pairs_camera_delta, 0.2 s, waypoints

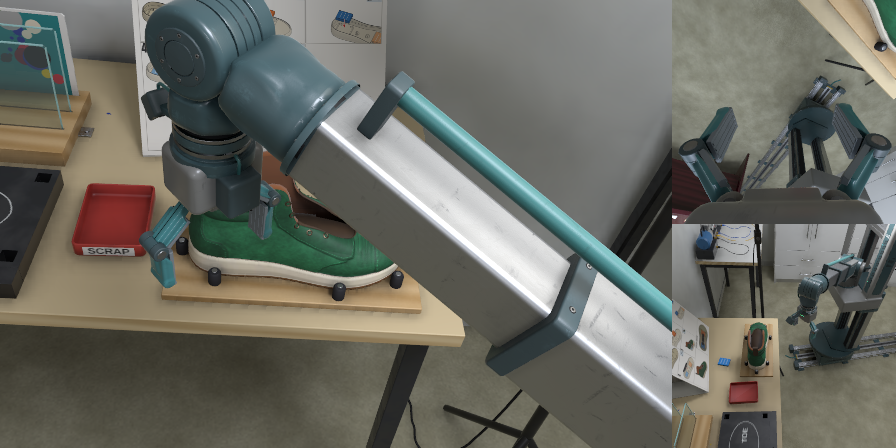R -117 29 620, -12 71 69, 74 -40 54, 96. Camera 1509, 12 -71 -69

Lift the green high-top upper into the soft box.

position x=+17 y=-37 z=+44 rotation rx=+2.1 ry=-9.2 rz=-9.0
